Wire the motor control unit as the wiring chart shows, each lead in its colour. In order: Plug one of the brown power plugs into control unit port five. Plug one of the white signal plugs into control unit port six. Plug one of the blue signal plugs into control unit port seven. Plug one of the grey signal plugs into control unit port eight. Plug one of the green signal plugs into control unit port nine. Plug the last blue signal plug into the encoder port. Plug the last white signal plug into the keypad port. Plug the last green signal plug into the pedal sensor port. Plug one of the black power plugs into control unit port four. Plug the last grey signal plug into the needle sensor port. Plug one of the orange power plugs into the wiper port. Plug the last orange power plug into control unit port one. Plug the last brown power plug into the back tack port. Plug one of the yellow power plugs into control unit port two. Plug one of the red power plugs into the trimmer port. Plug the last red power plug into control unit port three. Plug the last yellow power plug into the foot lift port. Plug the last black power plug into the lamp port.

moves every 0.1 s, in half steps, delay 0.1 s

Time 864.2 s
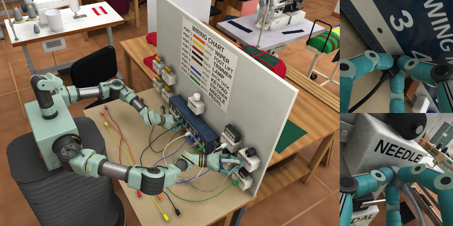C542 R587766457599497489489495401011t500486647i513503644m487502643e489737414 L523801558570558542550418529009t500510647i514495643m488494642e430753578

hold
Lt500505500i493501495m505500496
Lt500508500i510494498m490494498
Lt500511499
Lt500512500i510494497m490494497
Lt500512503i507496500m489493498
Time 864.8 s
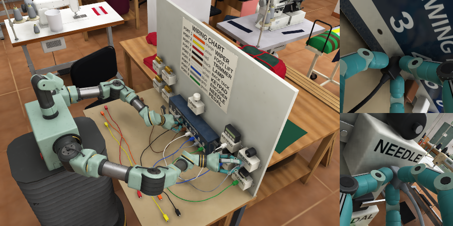C542 R587766457599497490489495401011t500486647i513503644m487502643e489737413 L523801558570558542550418529021t500513644i521491641m483491639e430753578

Lt500509505i501500501m487492500
Lt500506508i498501503m486491504
Lt500506507i497502502m490495506
Lm499502505
Lm507509503
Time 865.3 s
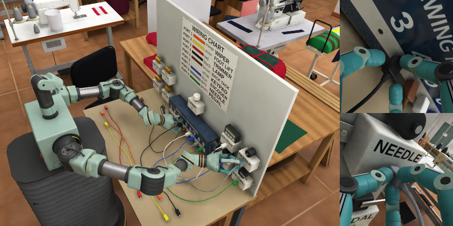C542 R587766457599497490490495401011t500486647i513503644m487501643e489737413 L523801558570557542550418529031t500513647i523490642m473483641e430753579

Lm507511503
Lm508512501
Lm507507498
Lm502499497
Lm497492497
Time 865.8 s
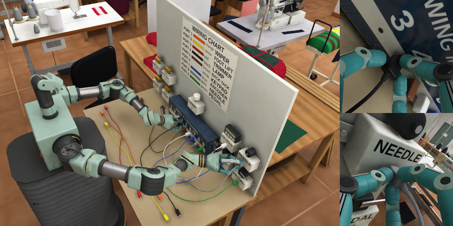C542 R587766457599497490490495401011t500486647i513503644m487501643e489737413 L523801557570557542550418529020t500513647i522491642m483495642e430753579

Lm496493498
Ri506504498m495504498
Ri510506498m490506498 Lm498499501
Lm497499502
Ri511506498m490506497 Lm495499503
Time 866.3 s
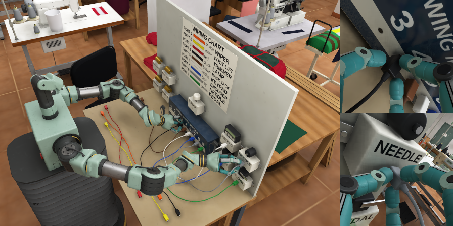C542 R587766457599497490490495401021t500487647i519507642m480506641e489737413 L523801557570557542550418529024t500513647i522491642m480489641e430753579

Ri506503500m493504500 Lm495499502
Rt500499500i502501501m497501501 Lm495499502
Rm500500502 Lm496500501
Ri499499502m502499502 Lm497500500
Lm498500498
Rt500501500 Lm499500497
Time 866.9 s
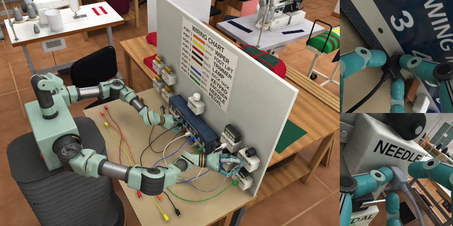C542 R587766457599497490490495401028t500486647i524510643m475508642e489737413 L523801558570557542550418529025t500513647i522491642m478489642e430753579

Ri499500500 Lm500500497
hold
Lm500499501
Lm500499502
R496496502 L502500504
R480496506t500501500 L493492499
R458494513 L480482492m500500501
R437480521506504500500i499500501m501500501 L465462484500496500500
R426458524516510501500t500499500i498501502m502502502 L454442479500490497500
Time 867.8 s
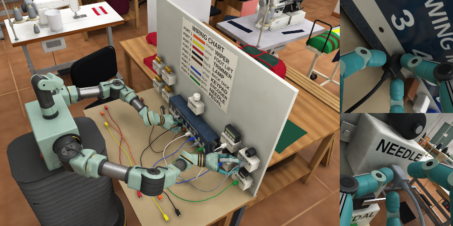C542 R585766458599497490490495401027t500487647i524509643m476508643e489737412 L522801557570558542550418529026t500516649i522491642m479489641e430753579

R431440518526516502500t500499500i497501503m503503503 L460432487498482496500t500502501i499500501m501501502
R445434506534522504500i497501502e503482511 L475430501497474494500i498499503m502501504
R460434499538524503500m503501502 L485440516497470494500i497499503
R469434496540526504500 L487452523496468496500i497499503m502501503
R471434493540524504500m501500501 L476468529497468497500
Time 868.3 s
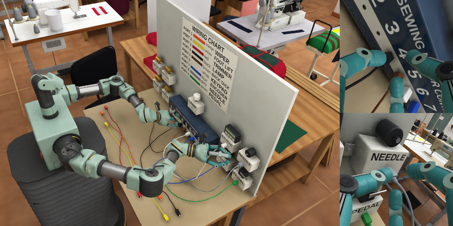C542 R573756460598502479479512403025t500486647i521511646m479511646e488735411 L516788556566556550543417536029t500522651i521490645m480489645e430747579

R471434490540524504500 L462476530496466499500
R468438490540524504500 L447486530497466500500m501500501e500486500
R467442491541524503500 L437492529496466502500e499482504
R466450493541524503500 L430500531496466502500
R462460494541522503500i500501501 L426504533496466502500
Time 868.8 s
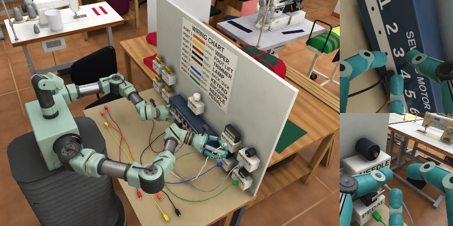C542 R567743458592515464461541418024t500486647i520511646m480511647e488730413 L506784563551558564531418549027t500522651i519489646m481490647e430742579

R456470495541520503500 L423506533496466502500
R449478496543518501500 L421508533494466503500
R443490499544518500500 L416512532496466504500
R439502501544518500500 L413514532496466504500
R434514504545516498500 L411514532496466504500
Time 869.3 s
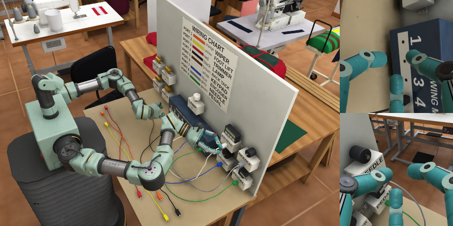C542 R557739456586528458450563440024t500486647i520512647m480511647e488728413 L490787570534561572520421557027t500522651i519489646m482490647e428734582

R427526506544514497500e493474490 L411514532494466503500
R421538509545512495500e488460489 L411514532494466503500
R414550510545512495500e485448489 L411516529496466504500
R410560512545512495500e486448498 L409516528496466504500
R406568514545514495500e489448509 L408518526496466504500
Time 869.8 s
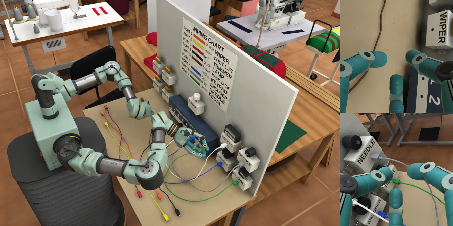C542 R544746458584538461448578465024t500486647i520512647m480511647e486723411 L473790576517563576508422563027t500522651i519489646m482490647e426725584

R403576514544518494500e495452526 L409516525496466504500
R402582515544522494500 L410516523497466503500
R400586514539526496500 L410516521497466503500
R403586514535532497500 L407516518497466503500
R407584509530538497500e517466605 L407518515499466504500
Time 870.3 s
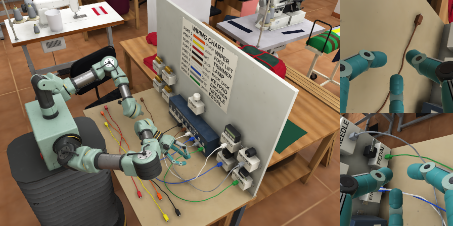C542 R522764461581547464450586500024t500486647i520512647m480511647e485710420 L452794581495565576493424565027t500522651i519489646m482490647e422718587

R413584509525542499500e517480617 L407518512500466503500
R418582506521544501500e516496618 L407518509501466501500
R424580506517544502500e513508616 L407518506501466501500
R429574506513546504500e512518601 L407518504501466501500
R434574504512546505500 L407518501501466501500
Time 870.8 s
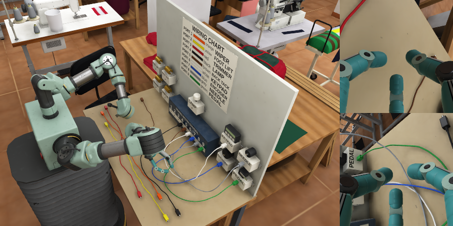C542 R505782462568553450455584528024t500486647i520512647m480511647e488707444 L433799583476565572479424561027t500522651i519489646m482490647e421716588

R436574504510546507500 L408520502501468501500e491512519
R439574501512546505500 L407522504503468503500e490518523
R443576499512544505500 L414528508503470503500e487526532
R449578496510542504500 L420532510501474501500
R464572489507532504500e519570504 L441534514501482501500
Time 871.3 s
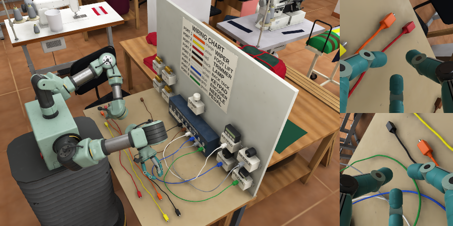C542 R493797462549559436463581547024t500486647i520512647m480511647e490714456 L415803584461563567468423554027t500522651i519489646m482490647e419718591

R484562482e520574478 L461534516
R498542482503508503500e516558468 L481526512
Re509536476
hold
L497500500
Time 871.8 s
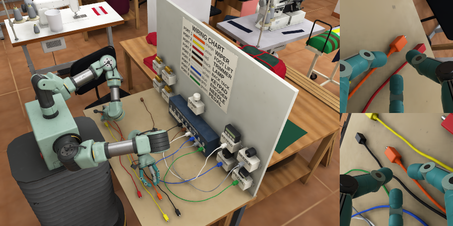C542 R489809459538562432469578554024t500486647i520512647m480511647e493726454 L407810586455563564464422551027t500522651i519489646m482490647e417724596

hold
hold
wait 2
R499498499 L500498497
hold
hold
